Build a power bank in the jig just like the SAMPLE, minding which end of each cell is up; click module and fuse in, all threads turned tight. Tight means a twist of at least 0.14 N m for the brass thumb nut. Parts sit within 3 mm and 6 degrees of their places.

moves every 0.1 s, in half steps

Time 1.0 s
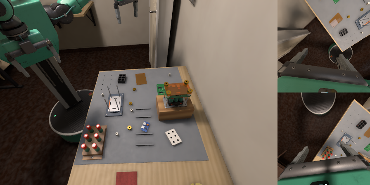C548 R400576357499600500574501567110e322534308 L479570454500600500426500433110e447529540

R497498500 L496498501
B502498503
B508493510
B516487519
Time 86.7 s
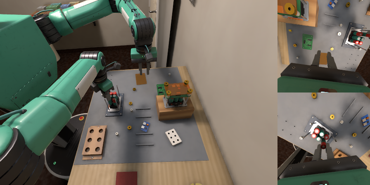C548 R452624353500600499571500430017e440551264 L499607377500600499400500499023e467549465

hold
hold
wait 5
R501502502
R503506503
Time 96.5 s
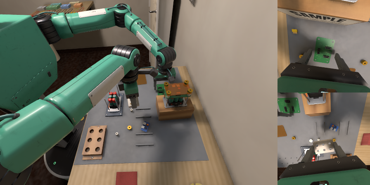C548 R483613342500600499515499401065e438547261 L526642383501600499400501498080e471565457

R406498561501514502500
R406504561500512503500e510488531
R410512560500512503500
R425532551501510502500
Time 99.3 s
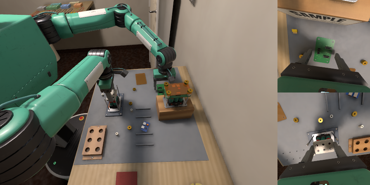C548 R456627360500600499501499400065e443550272 L526642383501600499400501498080e471565457

R496508498
R497510500
R497510500
R499510498
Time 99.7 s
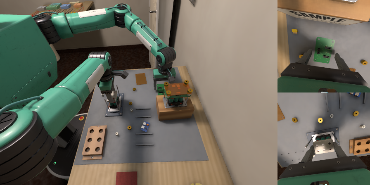C548 R456629360500600499501499400065e443551272 L526642383501600499400501498080e471565457

R499506498
R496506498
hold
hold
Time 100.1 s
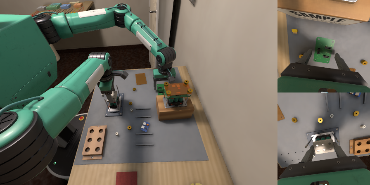C548 R456629360500600499501499400065e443552272 L526642383501600499400501498080e471565457

hold
R499502498 L499508498
R499498498500498500510 L500520500501502502500
R497498500500500500509 L500520500
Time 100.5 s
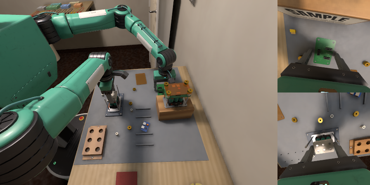C548 R456629360500600499502499400075e443552272 L526645383500600500400500498080e472567456

L499512498
R496498498 L497504500
R496496498 L497500500500500500460
R499486498 L497498500500500500460
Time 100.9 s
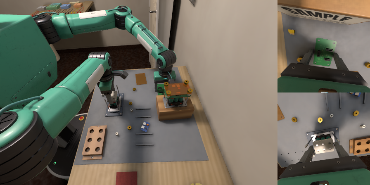C548 R456629360500600499501499400074e443551272 L526646383500600499400500498065e472568456

R499474498 L497500500500500500460
R499460498 L497500500500500500490
R497452500 L497498500500500500490
R497460500 L497498500500500500490
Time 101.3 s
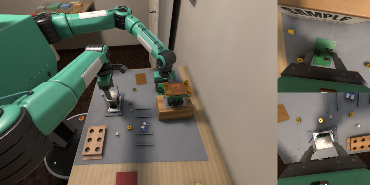C548 R456621360500600499501499400074e442547271 L526646383500600499400500499065e472568456

R499476498
R499486498
hold
hold
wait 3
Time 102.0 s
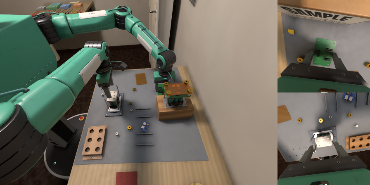C548 R456618360500600499501499400074e442546271 L526646383500600499400500499065e472568456

R508488491502516499468 L496478498
R519478479502534499500 L492452496e500474503
R540478460500556500500e489486473 L474426490
R558488445501572502500e486488467 L453414484
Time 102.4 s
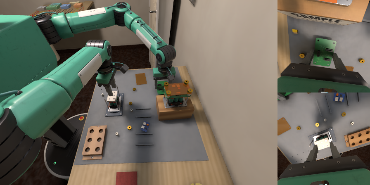C548 R461615356500600499476499403042e440544267 L524637382500600499400500498065e471562458

R567498440501580502500 L435416478
R567508440500582500500 L422430473
R564514440500582500500 L411442469
R564520440500580500500 L404452467
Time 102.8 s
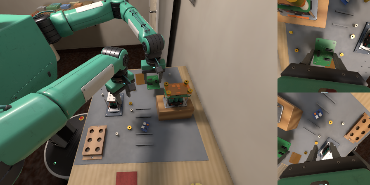C548 R477617343499600500424499435042e438543261 L508621377501600499400501499065e469555462

R563528441499580498500 L400460466
R561534445500582497500 L399466464e501478492
R556544449502582499500 L399472464e503476487
R552554453500580500500 L397476465
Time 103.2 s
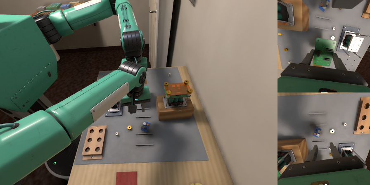C548 R491625331499600501400499492042e437548258 L486614370501600500400501499065e468550461

R539564463499576498500 L394482465
R525566477499568498500 L394490465
R511552488500544500500 L400502466
R500534497502520499500 L411512469e514496457
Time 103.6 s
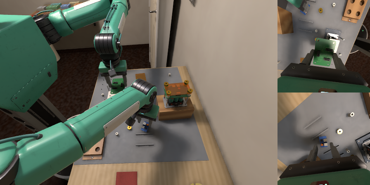C548 R497638325499600500408499539042e439555259 L464612363501600500400501499065e471548455

R497516500 L441522481
R497504500 L472524491
L490516498
hold
